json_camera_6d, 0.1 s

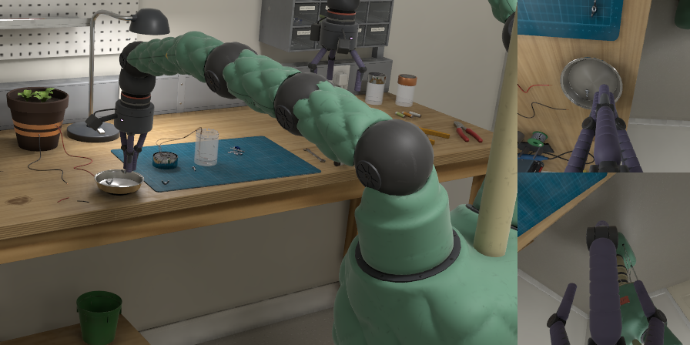R 168 -194 1938, -8 94 34, 83 -13 55, 102. L -284 -15 1888, -14 91 40, 86 31 -41, 3. Camera 719, 8 -94 -34
{"right": {"position": [0.168, -0.194, 1.938], "rotation": [-0.556, -0.325, 0.765, 0.827, -0.126, 0.548], "gripper": 0.102}, "left": {"position": [-0.284, -0.015, 1.888], "rotation": [0.497, -0.284, 0.820, 0.856, 0.313, -0.411], "gripper": 0.003}}

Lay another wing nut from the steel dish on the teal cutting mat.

{"right": {"position": [0.168, -0.194, 1.938], "rotation": [-0.556, -0.326, 0.765, 0.827, -0.126, 0.548], "gripper": 0.102}, "left": {"position": [-0.277, -0.017, 1.893], "rotation": [0.497, -0.284, 0.820, 0.856, 0.312, -0.411], "gripper": 0.000}}
